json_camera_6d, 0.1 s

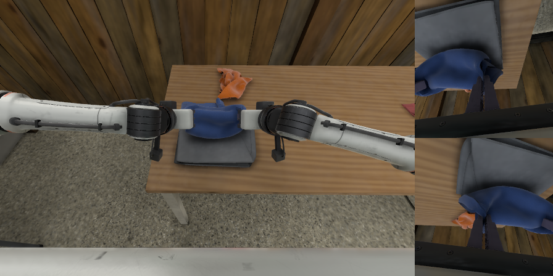R 118 -71 596, -21 -16 97, -98 3 -21, 6. L -71 -71 595, 20 -15 97, -98 -3 20, 4. Base. Head 0 55. Camera 1352, 0 -58 -81
{"right": {"position": [0.118, -0.071, 0.596], "rotation": [-0.004, 0.987, 0.163, -0.978, 0.030, -0.205], "gripper": 0.006}, "left": {"position": [-0.071, -0.071, 0.595], "rotation": [0.003, 0.988, 0.157, -0.980, -0.029, 0.197], "gripper": 0.004}, "base": [0.000, 0.000, 0.000], "head": [0.001, 0.952]}

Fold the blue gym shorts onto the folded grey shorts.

{"right": {"position": [0.118, -0.064, 0.595], "rotation": [-0.004, 0.987, 0.159, -0.978, 0.029, -0.205], "gripper": 0.004}, "left": {"position": [-0.072, -0.064, 0.594], "rotation": [0.001, 0.987, 0.158, -0.980, -0.030, 0.197], "gripper": 0.002}, "base": [0.000, 0.000, 0.000], "head": [0.001, 0.953]}
